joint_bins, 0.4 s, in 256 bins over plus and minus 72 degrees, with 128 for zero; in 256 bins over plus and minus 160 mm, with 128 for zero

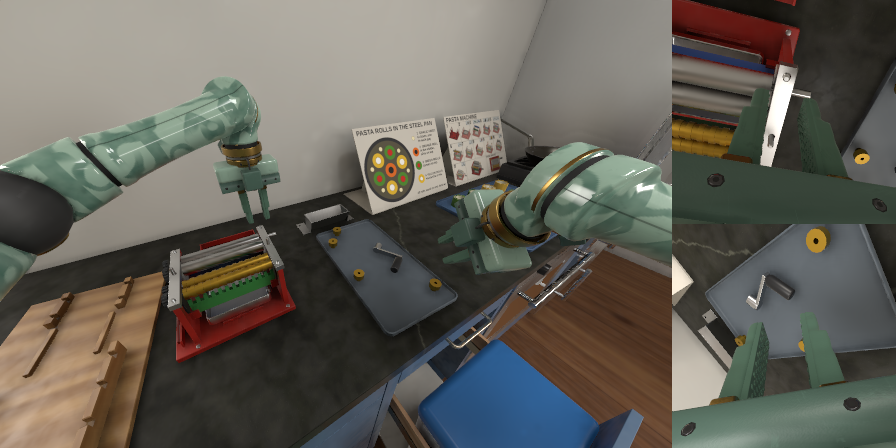R joints 90 57 -62 132 106 -111 10, 477 -209 1083, 56 12 -82, -82 -8 -57, 26. L joints 108 23 -82 66 141 -131 -60, 591 166 1087, -1 -1 -100, 49 -87 0, 24. Torso joints 295. Base. Head -1 34. Camera 171 -1 1349, 82 -1 -57, -1 -100 0

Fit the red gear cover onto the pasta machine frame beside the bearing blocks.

128 128 128 128 128 128 128 61 114 117 137 92 100 139 94 56 128 128 128 128 128 128
